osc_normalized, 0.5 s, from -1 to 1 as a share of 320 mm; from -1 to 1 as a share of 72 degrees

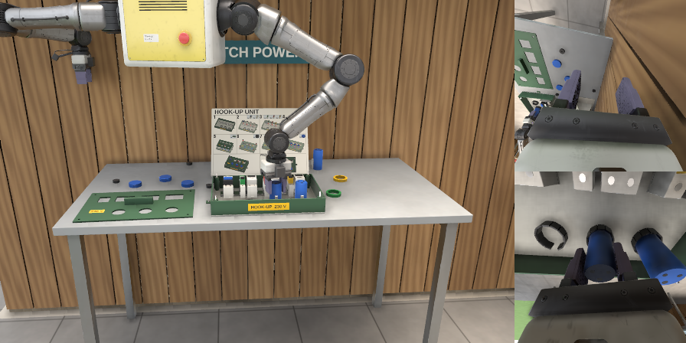R -36 -350 73, 0 0 -100, 48 -88 0, 41. L 240 501 394, 0 0 -100, 97 25 0, 58. Base. Camera -1403 -528 614, 93 17 -33, 18 -98 0

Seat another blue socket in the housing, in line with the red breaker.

[-0.002, 0.000, -0.002, 0.003, 0.003, 0.000, -0.20, 0.000, 0.000, 0.000, 0.000, 0.000, 0.000, -0.23, 0.000, 0.000, 0.000]
